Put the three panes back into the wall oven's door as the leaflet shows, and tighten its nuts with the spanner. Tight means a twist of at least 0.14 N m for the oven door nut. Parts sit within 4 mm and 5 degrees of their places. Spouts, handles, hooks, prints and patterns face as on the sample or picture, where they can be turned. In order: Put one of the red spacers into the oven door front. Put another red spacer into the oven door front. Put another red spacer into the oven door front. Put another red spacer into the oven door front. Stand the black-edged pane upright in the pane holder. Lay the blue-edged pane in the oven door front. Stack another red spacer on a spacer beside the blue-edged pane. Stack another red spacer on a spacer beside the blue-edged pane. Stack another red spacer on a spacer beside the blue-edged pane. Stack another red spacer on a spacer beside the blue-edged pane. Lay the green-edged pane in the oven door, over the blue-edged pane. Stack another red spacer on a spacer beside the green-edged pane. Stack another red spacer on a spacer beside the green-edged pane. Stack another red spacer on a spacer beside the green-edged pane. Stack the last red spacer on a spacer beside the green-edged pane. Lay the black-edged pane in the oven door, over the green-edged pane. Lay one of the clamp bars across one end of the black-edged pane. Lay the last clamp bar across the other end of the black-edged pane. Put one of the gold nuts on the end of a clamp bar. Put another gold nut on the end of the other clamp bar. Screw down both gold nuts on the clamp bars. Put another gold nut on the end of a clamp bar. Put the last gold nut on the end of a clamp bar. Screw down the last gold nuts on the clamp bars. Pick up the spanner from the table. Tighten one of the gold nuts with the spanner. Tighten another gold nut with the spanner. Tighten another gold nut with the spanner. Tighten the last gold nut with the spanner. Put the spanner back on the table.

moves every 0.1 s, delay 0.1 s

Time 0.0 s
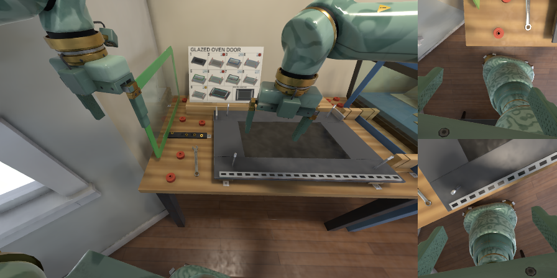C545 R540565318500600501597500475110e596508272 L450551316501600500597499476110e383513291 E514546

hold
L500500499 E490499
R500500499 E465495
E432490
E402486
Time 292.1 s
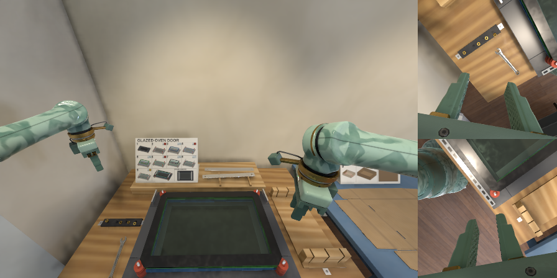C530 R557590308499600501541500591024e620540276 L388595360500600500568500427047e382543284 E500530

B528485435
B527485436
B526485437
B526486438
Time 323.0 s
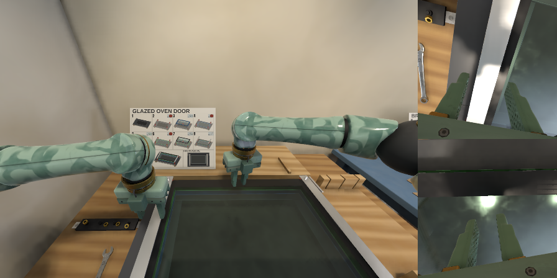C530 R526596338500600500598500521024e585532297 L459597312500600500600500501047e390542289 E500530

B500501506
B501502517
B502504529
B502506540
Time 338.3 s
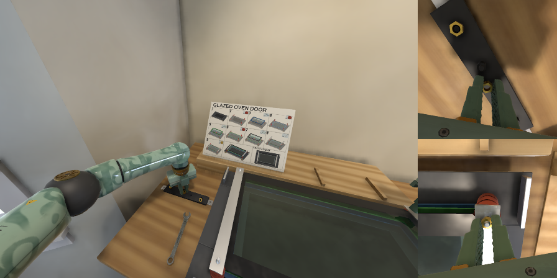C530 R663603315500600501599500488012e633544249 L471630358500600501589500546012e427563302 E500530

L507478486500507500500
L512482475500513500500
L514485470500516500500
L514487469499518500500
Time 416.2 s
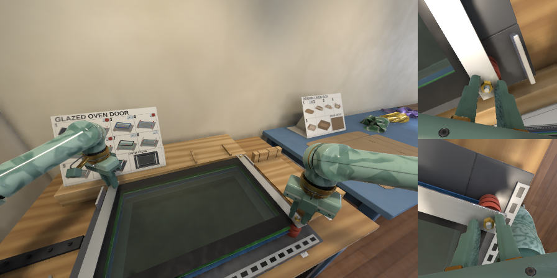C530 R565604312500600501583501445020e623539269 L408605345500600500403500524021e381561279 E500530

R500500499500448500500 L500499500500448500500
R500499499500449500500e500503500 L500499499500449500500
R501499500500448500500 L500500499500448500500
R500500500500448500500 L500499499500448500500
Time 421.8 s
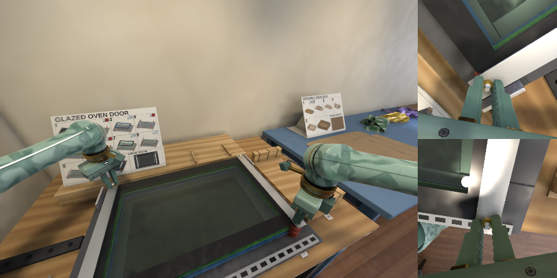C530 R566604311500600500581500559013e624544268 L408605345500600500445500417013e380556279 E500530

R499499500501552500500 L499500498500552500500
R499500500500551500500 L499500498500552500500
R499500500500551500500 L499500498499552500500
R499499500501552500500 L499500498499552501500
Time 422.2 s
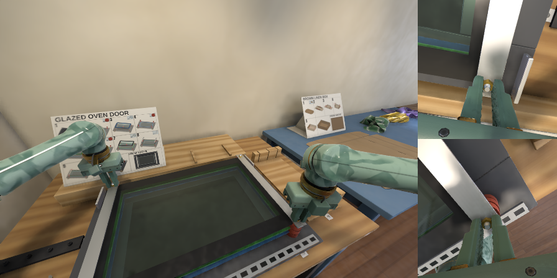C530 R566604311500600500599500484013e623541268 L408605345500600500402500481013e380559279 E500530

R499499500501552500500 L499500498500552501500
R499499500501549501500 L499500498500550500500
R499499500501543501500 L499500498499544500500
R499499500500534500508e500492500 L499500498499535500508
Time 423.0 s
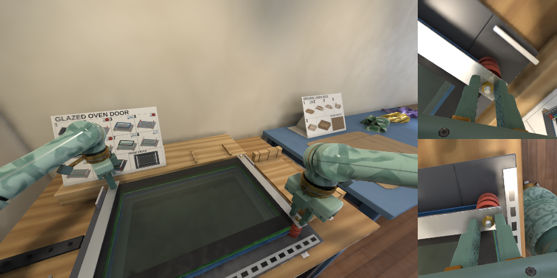C530 R565604311500600501539501408021e623536269 L408605345500600500431500573021e382563279 E500530

R500500500500487500500 L500499500500486500500
R500500500500473500500 L500499500500473500500
R500499499500461500500 L500500499500461500500
R500499499500452500500 L500500499500452500500
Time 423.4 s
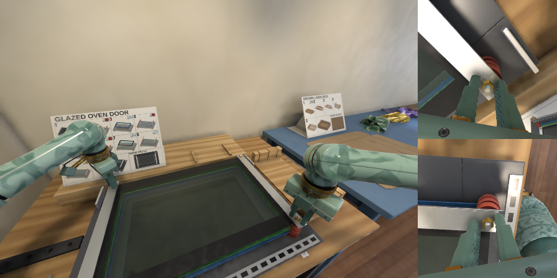C530 R566604311500600501564501423021e623537269 L408605345500600500413500550021e382562279 E500530

R500500499500449500500 L500499499500450500500
R500500500500449500500 L500499500500449500500
R500499500500449500500 L500499500500449500500
R500499500500449500500 L500499499500448500500
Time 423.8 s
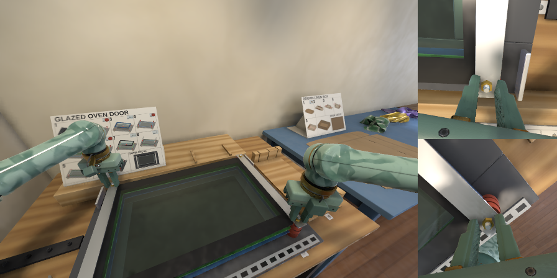C530 R565604311500600501600500491021e623540268 L408605345500600500403499474021e381559279 E500530

R500500499500449500500 L500500499500449500500
R500500499500448500500 L500499500500449500500
R500500500500449500500 L500499500500449500500
R500500500500449500500e501503499 L500499499500449500500
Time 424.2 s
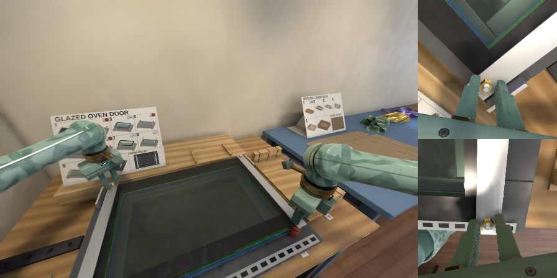C530 R566604311500600501577500564021e624544268 L408605345499600499450499413021e380556279 E500530

R500500499500449500500 L500500499501449500500
R500499499500449500500 L499500499501449500500
R500499499500448500500 L500499500500448500500
R500500500501449500500 L501499500500449499500
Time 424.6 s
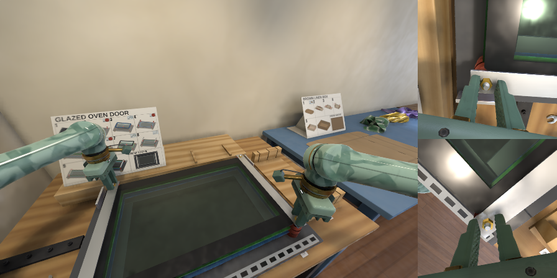C530 R566604311500600501508499600021e624546268 L407605345499600500527500404021e379553278 E500530

R500500500500449500500 L500499499500449499500
R500499499500449500500 L500500499500449500500
R500499499500449500500 L500499500500449500500
R500500499500449500500 L500499500500449500500
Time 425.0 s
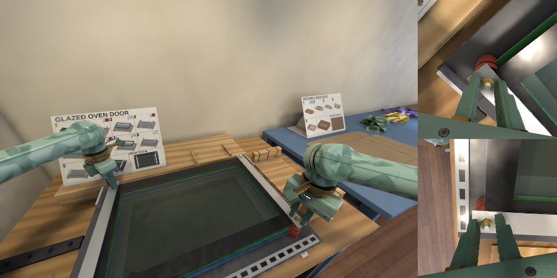C530 R566604311500600501435499576021e624550268 L408605345499600500587500451021e379550279 E500530

R500500500500449500500 L500499499500449500500e500490501
R500500500500449500500 L500500499500449500500
R501499499500449500500 L500499499500449500500
R500499499500448500500 L500499500500448499500
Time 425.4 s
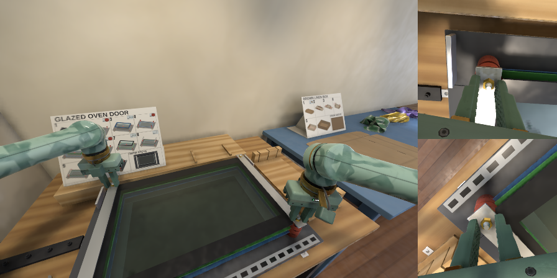C530 R566604311500600500400500507021e624553268 L408605345499600500596501528021e379546279 E500530

R500500499500449501500 L500499500500449499500
R500500500500451501500 L500500499500451500500
R500500500501457500500 L500499499500457500500
R500500500501466500500e499502500 L500499500500467500500
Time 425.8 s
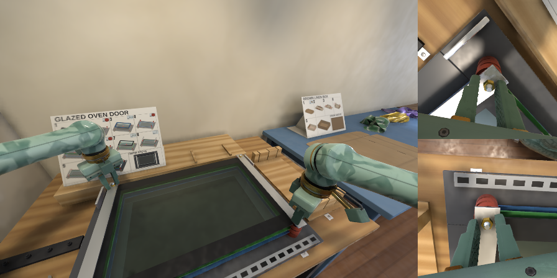C530 R566604311500600500423500436021e623556268 L408605345500600500550500587021e379543279 E500530

R500499499500481500500 L500499500500481500500
hold
L500500499
hold
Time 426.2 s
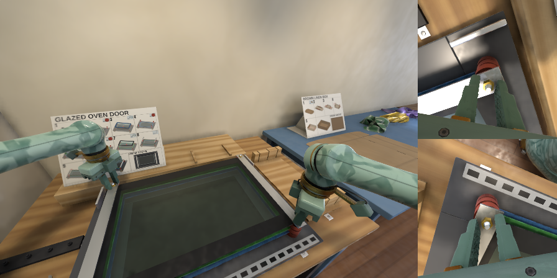C530 R566604311500600501440500420021e623557268 L408605345500600500528500596021e380542279 E500530

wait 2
R500500500500500500497 L500499500500500500497
R500500500500500500496 L500499500500500500496
hold
R500499499500500500497 L500499499500500500497
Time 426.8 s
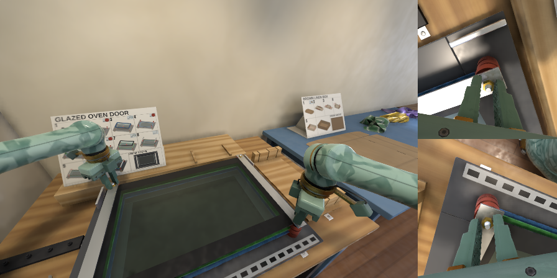C530 R566604311500600501440500420017e623557268 L408605345500600500528500596017e380542279 E500530

hold
R500499499500500500497 L499500498500500500497
hold
L499500498
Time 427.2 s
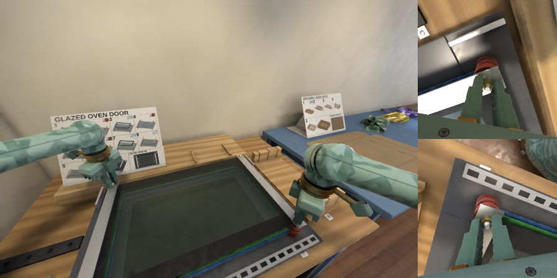C530 R566604311500600500440500420013e623557268 L408605345500600500528500596013e380542279 E500530

R500500499500507500500 L499500498500508501500
R500500499500520500500 L499500498500521501500
R500500499500534500500 L499500498500533500500
R500500499500544500500 L499500498499544500500
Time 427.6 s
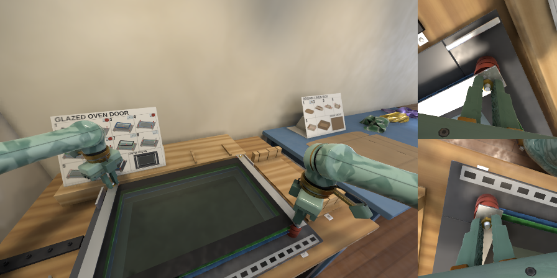C530 R566604311500600500429500429012e623557268 L408605345500600500542500591013e380543279 E500530

R500500499500549500500 L499500498499550501500
R500500499500551500500 L499500498500552501500
R500500499500551499500 L499500498500552500500
R500500499500551499500 L499500498499551500500e500504500
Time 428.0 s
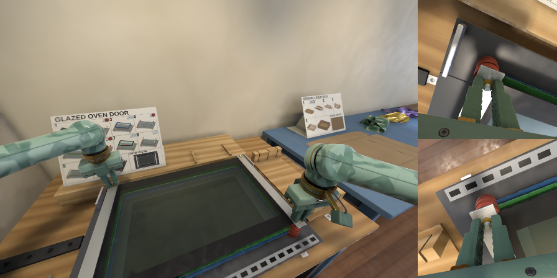C530 R566604311499600501400499495012e624553267 L408605345500600500592500540013e379546279 E500530

R499500499500552500500 L499500498499552501500
R499500499500551500500 L499500498500552501500
R499500499500551500500 L499500498500552500500
R499500499500551500500 L499500498499552500500
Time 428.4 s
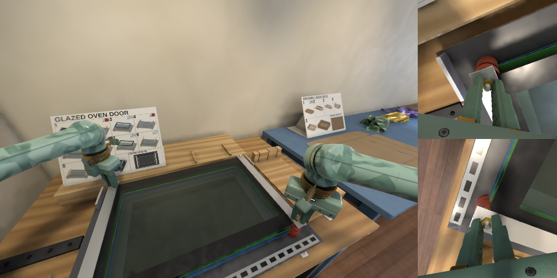C530 R566604311500600501426500567012e624550268 L408605345500600500593500463013e379549279 E500530

R499500499500551501500 L499500498499552501500
R499500499500551501500 L499500498500552501500
R499500500500551500500 L500500498500551500500
R499500500500551500500 L500500498499551500500
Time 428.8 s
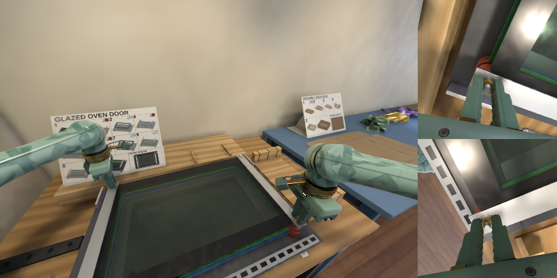C530 R566604311499600501496499600012e624547268 L408605345500600500539500408013e379552279 E500530

R499500500500551500500 L499500498499552501500
R499500500500551500500 L500500498500552501500
R499500500500551500500 L500500498500552500500
R499500500501551500500 L499500498499552500500
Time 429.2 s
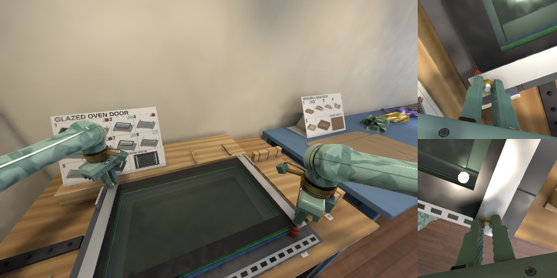C530 R566604311500600500568500573012e624545268 L408605345499600500463500407013e380555279 E500530

R499500500501552500500 L499500498499552500500e501504500
R499500500500551500500 L499500498500551500500
R499500500500551500500 L499500498500552500500
R499500500501552500500 L499500498499553501500
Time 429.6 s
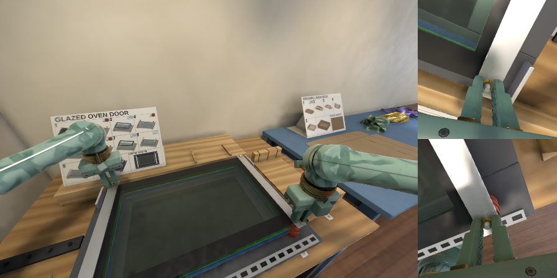C530 R566604311500600500600500504012e623542268 L408605345500600500408500461013e380558279 E500530

R499500500501551500500e498490501 L499500498499552501500
R499500500501552501500 L499500498500552500500
R499499500501547501500 L499500498500548500500
R500499500500539500500 L499500498499540500500
